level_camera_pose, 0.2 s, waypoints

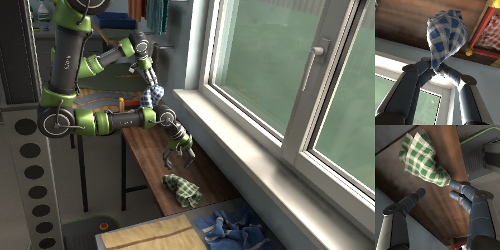R 33 700 944, 0 100 8, -100 0 -8, 47, tips 0 -33 146, 12 32 147, -12 31 147. L -113 539 1355, 43 90 -5, -40 24 88, 0, tips 0 7 145, 12 -4 148, -12 0 145. Base. Camera 822, 5 48 88, 99 -10 0
R508675486500600508400500492047t500500500i500500500m500500500 L472635589543590495460524588000t500500500i500500500m500500500 B500500500

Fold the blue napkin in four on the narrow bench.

R508675486499600509400500492047 Lt500470480i500528483m500522487
